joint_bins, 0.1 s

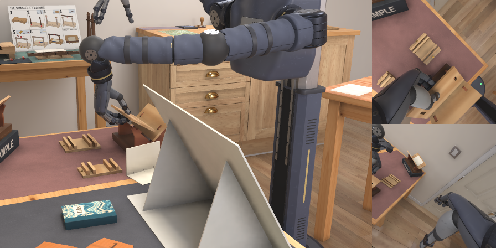R joints -12 124 30 118 100 -59 48, 481 -291 334, 0 0 -100, 100 0 0, 96, tips 15 -12 123, 21 106 124, 4 106 125, -13 107 122, -28 104 102. L joints 83 4 -80 33 92 -101 19, 582 69 106, -81 3 -59, -57 23 79, 0, tips 17 -41 122, 22 -58 125, 4 -54 123, -12 -53 120, -27 -55 108. Torso joints 650. Base. Camera 1067 1366 510, -44 -84 -30, -89 46 2

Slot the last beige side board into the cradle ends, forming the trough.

128 128 128 128 128 128 128 255 128 128 128 128 128 128 128 128 128 128 128 128 128 128 128 127 130 128 131 128 129 129 0 128 128 128 128 128 128 128 128 128 128 128 128 128 128 128 128 128 128 128
